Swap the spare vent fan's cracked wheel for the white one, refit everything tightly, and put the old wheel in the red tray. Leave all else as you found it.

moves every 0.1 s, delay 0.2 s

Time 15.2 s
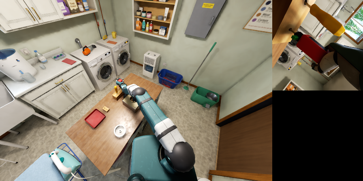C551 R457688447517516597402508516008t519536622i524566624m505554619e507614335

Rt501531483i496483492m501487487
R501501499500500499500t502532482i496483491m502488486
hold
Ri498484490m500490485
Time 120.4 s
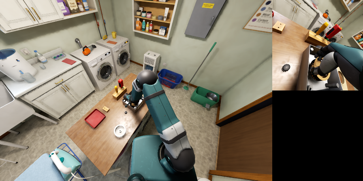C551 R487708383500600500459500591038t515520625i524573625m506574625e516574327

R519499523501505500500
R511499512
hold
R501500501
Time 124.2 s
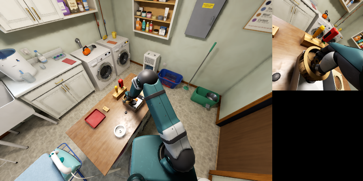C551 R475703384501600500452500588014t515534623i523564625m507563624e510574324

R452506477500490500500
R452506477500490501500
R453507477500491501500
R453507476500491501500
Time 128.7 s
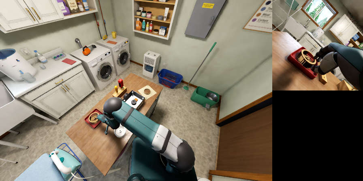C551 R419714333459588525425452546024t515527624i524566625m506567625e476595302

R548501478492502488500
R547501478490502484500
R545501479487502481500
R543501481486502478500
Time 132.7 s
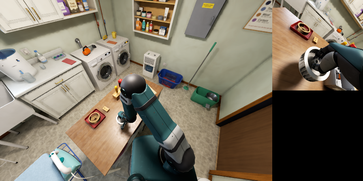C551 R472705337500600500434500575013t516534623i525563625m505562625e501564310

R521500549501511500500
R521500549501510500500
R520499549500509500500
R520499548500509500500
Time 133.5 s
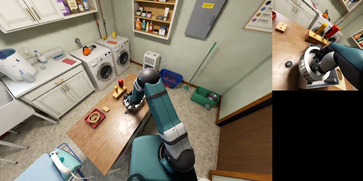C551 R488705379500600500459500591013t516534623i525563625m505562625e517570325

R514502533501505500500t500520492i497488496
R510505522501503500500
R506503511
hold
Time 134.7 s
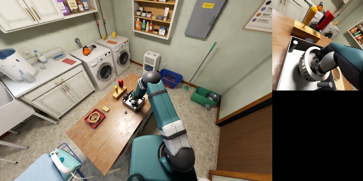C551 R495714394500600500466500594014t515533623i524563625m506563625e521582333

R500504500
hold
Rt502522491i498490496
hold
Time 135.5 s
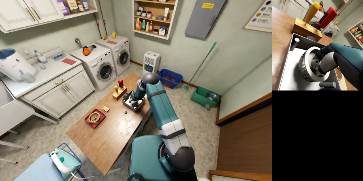C551 R495718394500600500466500594014t514533623i524562624m507563625e520585334

R500514500
R501512500
R501508500
R500503500
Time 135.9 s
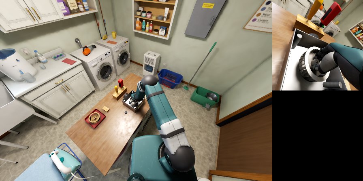C551 R495724394500600500466500594014t514533623i524563624m507563625e519590336

hold
R500502500
hold
Rt502516495i498492498m500492497
Rt501506498i499497499m500497499
Rt500499500i500501500m500501500
Rt500498500i500503500m500503500
Rt500498500i500502500
hold
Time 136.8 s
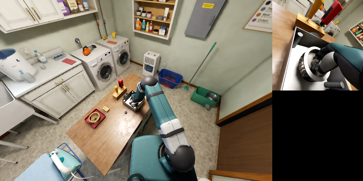C551 R494724395500600500466500594017t515531624i524564625m507563624e519591336

R500499500
R500489500
R500477500
R500467499t500499500i500499500
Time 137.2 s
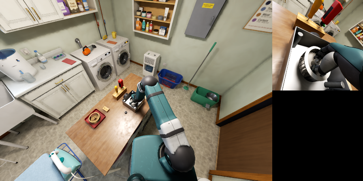C551 R495724394500600500466500594021t515530624i524566625m507565624e520589336

R498463497t500498500
R489472484500497500500t500498501i500501501m500501501
R479486470500494500500
R474497463499492499500
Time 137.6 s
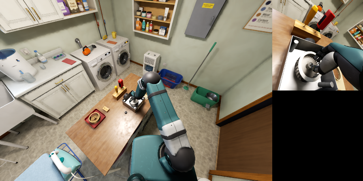C551 R494710393500600501466499594021t515529624i524565625m507565624e520577330

R472504461499491499500t501499500
R471507460500491500500
R471508460500491501500
R475516465500492500500
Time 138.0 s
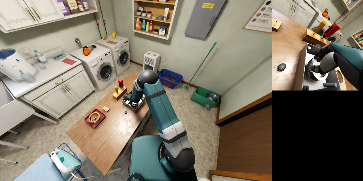C551 R483709377501600500454500589024t515527624i524566626m507566625e512574325

R481524473499494500500
R488525484499496500500
R495521494
R499512498
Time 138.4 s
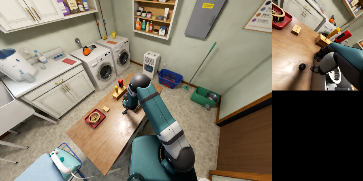C551 R474717364501600500445500583025t515527624i524566626m507566625e504580324

hold
hold
hold
R499510500t500491500i500510500m500510500
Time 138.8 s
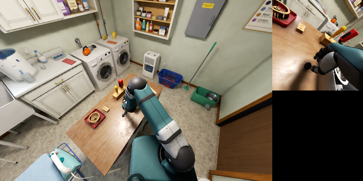C551 R473721363500600500444500583025t515527624i524566626m507566625e503583325

R499519500
R500524500
R500523500
R500518500
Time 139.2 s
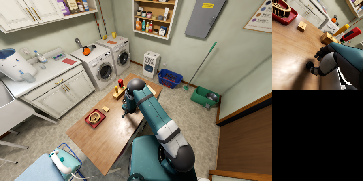C551 R473728363501600500444501583042t515519624i524576626m507576625e502589327

R500512500t500499500
R500506500
hold
hold
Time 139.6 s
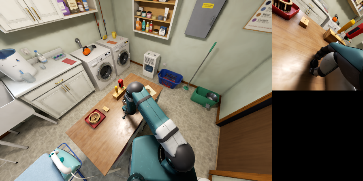C551 R473734363500600500444500583044t515518624i524576626m507576625e501595328

Rt500506500i500493500m500494500
Rt500512500i500487500m500488500
Rt500512500i500487500m500488500
Rt500510500i500494500m500494500
Rt500499500
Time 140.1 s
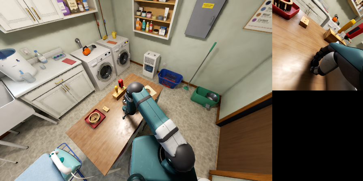C551 R473734363500600500444500583024t515526624i524566626m507567626e501595328

Rt501508498i499495498m499495498
Rt502518494i498489497m499490496
Rt503526491i498487496m499488495
R500498500
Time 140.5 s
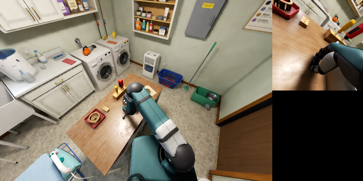C551 R473734363500600500444500583021t515528624i524564625m506565625e501595328

R500489500t502525491i498486495m500487494
R501478500
R501466500
R501458501
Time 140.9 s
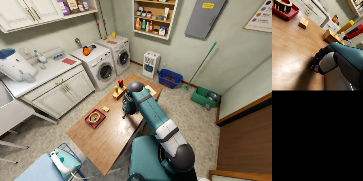C551 R473729363500600500444500583020t515529624i524563625m507565625e502590327

R505457508500502500500
R511461517500504500500
R519472527500507500500
R524484535500508500500
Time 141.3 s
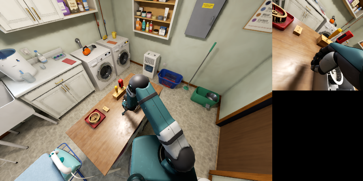C551 R475711367500600500447500585020t515529624i524563625m507564625e507574323

R526492539500509500500
R528497539500509500500
R527500538500508500500
R525501535500507500500
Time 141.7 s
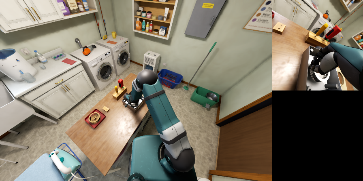C551 R486707382500600500458500591020t515529624i524563625m507564625e516573326

R519505526500505500500
R513508517500503500500
R507505508
hold
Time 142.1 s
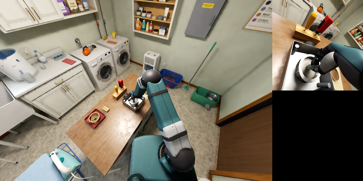C551 R493709394500600499466501594020t515529624i524563625m507564625e521577331

R501499500501500500500
R501500500
hold
R500501500
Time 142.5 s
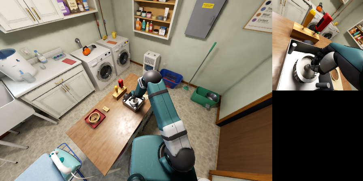C551 R494709395500600500466500594020t515529624i524563625m507564625e521578331

R500508500
R501516500
R501519500
R500516500
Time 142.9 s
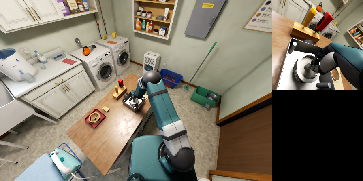C551 R494712395500600500466500594020t515529624i524563625m507564625e521579332

R500513499
R500510499
R500505500
R501502500
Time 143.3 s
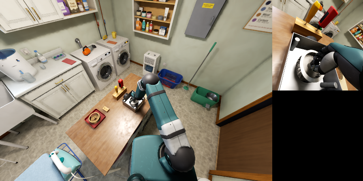C551 R494719395500600500466500594020t515529624i524563625m507565625e520586335

hold
hold
R502501500497510506500
R504501501493519512500
R504502501493523514500
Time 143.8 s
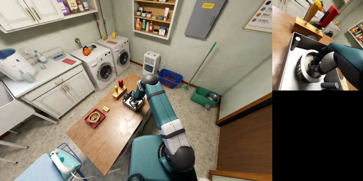C551 R494719395496600499472500596020t515529624i524563625m507565625e520586335

R504502500494523515500
R505502499496523515500i498487496m499488496
R505502498497522515500
R503501498498514510500
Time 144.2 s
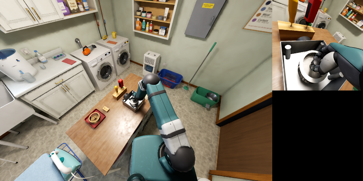C551 R495719395473596495505506600020t515528624i524562625m507564624e522586335

hold
R501501499
hold
Rt502520494i498491497m499491498
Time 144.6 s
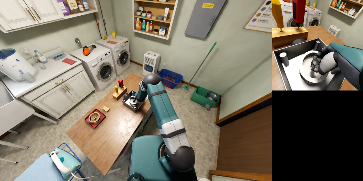C551 R495719395465594498516508598020t515528624i525562626m507564624e523587336

Rt500507498i499497499m500497499
Rt500499500i500501500m500501500
Rt499497500i500503500m500503500
Rt499496500i500505500m500505500
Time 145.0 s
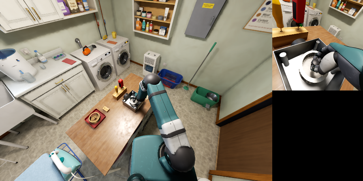C551 R495719395465594498516508598023t516526624i525564626m507565624e522587336

Rt499494499i500509499m500508500
Rt499496500i499508500m500505501
Rt500499500i499504500
R500498500i499500500
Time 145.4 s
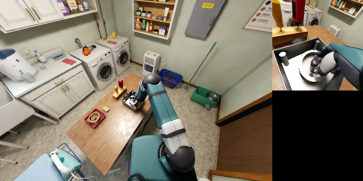C551 R495719395465594498516509598035t515521624i525572625m507571624e522587336

R500492500
R500485500m500502500
R500483500m500501500
R500485500m499500500
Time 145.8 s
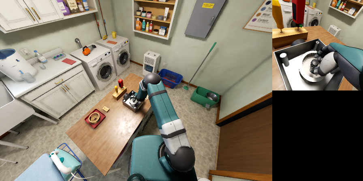C551 R495716394465594498516509598035t515522624i524572625m507572625e523584335

R500491500m500499500
hold
hold
hold
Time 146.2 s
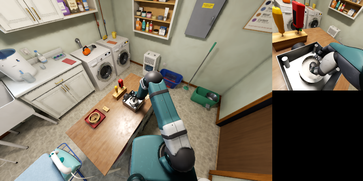C551 R495712394465594498516509598035t515522624i524572625m507572625e523580333

Rt500499501i500501501m500499500
Rt500492501i499510502m499490494
Rt500480501i496522501m498476477
Rt500472499i496528498m499475462
Rt500474498i494523497m502485462
Ri494513497m502495476
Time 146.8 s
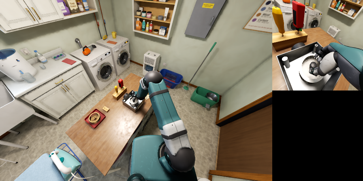C551 R495712394465594498516509598047t515509626i522588627m503553610e523580333

Rm500498490
Ri498501500m500499494
Rm500500495
R500500500501498499500t500516501i500488502
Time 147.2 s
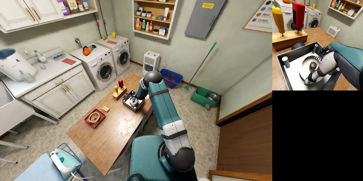C551 R495712394465594498516509598071t515489623i515606624m506544579e523580333

R499500500502494496500i500487501
R499500500504489493500t500515500i500489500
R498500500505486491500t500512500i500495499
R498500500506486490500t500514500i500492499
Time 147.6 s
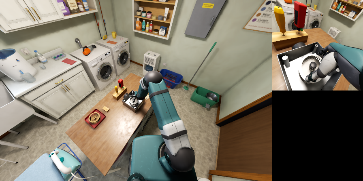C551 R495712395469595498510506599051t515502624i515592627m506544574e523580333

R498500500506486490500t500514500i500489500
R498501499506485490500t500511500i500489500
R498501499506485490500t500502500i500488500
R498500499506486490500t500501500i500495500
